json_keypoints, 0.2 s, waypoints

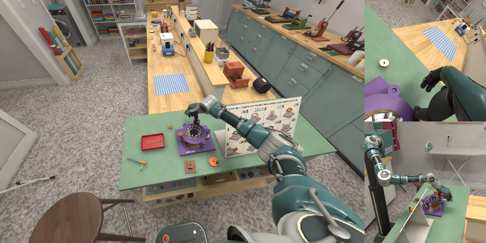R 662 -176 101, 0 0 -100, 97 25 0, 40, tips 18 18 124, 24 72 125, 6 72 125, -10 40 66, -22 39 58. Base. Head -10 50. Camera 129 -16 729, 63 -11 -77, -18 -98 0
{"arm": {"points": [662.4, -176.9, 220.8, 633.5, -183.9, 100.8, 691.1, -168.9, 100.8], "thumb": [17.7, 17.6, 124.4], "index": [23.8, 72.4, 124.9], "middle": [6.1, 71.9, 124.8], "ring": [-9.5, 40.2, 65.5], "little": [-21.7, 39.0, 58.2]}, "base": [0.0, 0.0, 0.000], "head": [-0.176, 0.873]}

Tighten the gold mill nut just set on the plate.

{"arm": {"points": [673.0, -196.3, 220.9, 647.2, -202.7, 100.8, 699.6, -189.1, 101.0], "thumb": [13.9, 23.1, 124.5], "index": [23.8, 72.8, 124.8], "middle": [6.2, 72.6, 124.8], "ring": [-9.5, 40.1, 65.2], "little": [-21.1, 39.0, 59.3]}, "base": [0.0, 0.1, 0.001]}
